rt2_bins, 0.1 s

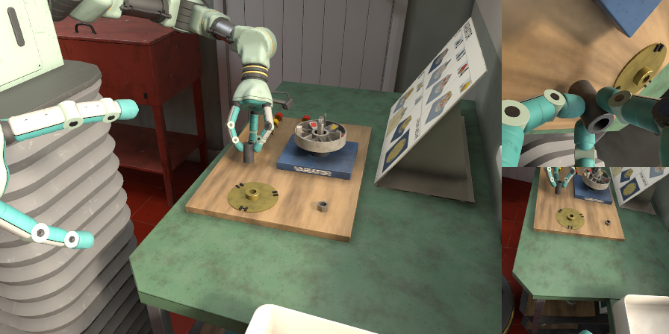R 421 -198 1115, 19 87 -45, 94 -29 -18, 142, tips 0 -82 147, 71 41 147, -71 41 147. L 419 284 875, 13 -62 -78, 93 -19 31, 16, tips 0 19 146, 8 -5 142, -17 -11 146. Base. Camera 719 -473 1323, -31 79 -52, 94 35 -3

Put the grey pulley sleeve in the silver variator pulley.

0 128 128 128 128 128 128 0 128 128 128 128 128 128 128 128 128 128 127 128 133 129 128 253 128 128 128 128 128 128 128 128 128 128 128 128
